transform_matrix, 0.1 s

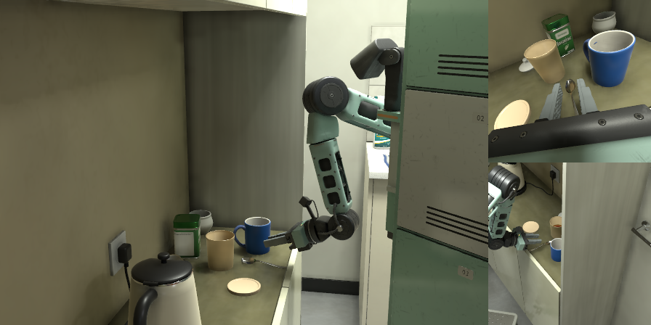R 482 297 76, 78 51 -37, 53 -85 -4, 26. Camera -682 1170 672, 80 -54 -24, -56 -83 -1
matrix: 0.329 0.530 0.782 0.482 0.164 -0.847 0.506 0.297 0.930 -0.038 -0.365 0.076; gripper: 0.026

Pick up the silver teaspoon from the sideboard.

matrix: 0.243 0.604 0.759 0.474 0.172 -0.797 0.579 0.295 0.955 -0.010 -0.298 0.041
